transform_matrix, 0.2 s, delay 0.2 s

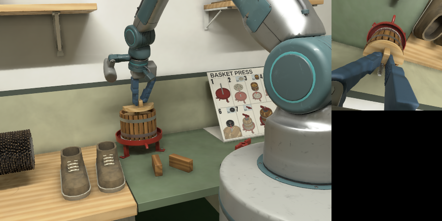R 685 190 206, 34 2 -94, -6 100 0, 13. Base. Camera -412 389 470, 93 -26 -26, -28 -96 -4
matrix: -0.937 -0.061 0.344 0.685 -0.056 0.998 0.025 0.190 -0.345 0.004 -0.939 0.206; gripper: 0.013
base: 0.000 0.000 0.000

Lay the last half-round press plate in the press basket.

matrix: -0.939 -0.061 0.339 0.694 -0.052 0.998 0.034 0.189 -0.340 0.015 -0.940 0.201; gripper: 0.000
